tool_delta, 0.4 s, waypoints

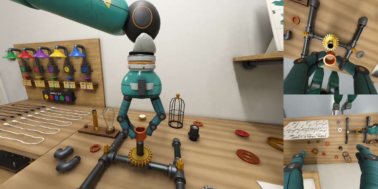R 293 -168 196, 0 100 0, -97 0 25, 126, tips 0 -75 146, 12 74 147, -12 74 147. L -2 154 239, -1 100 0, 100 1 2, 22, tips 0 20 145, 12 -19 146, -12 -20 146. Base. Head 14 15. Camera 313, 0 25 97, 100 0 0

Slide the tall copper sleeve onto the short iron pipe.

R500500500 L527498512499500500485t500484494i500512496m500513496 B500500500
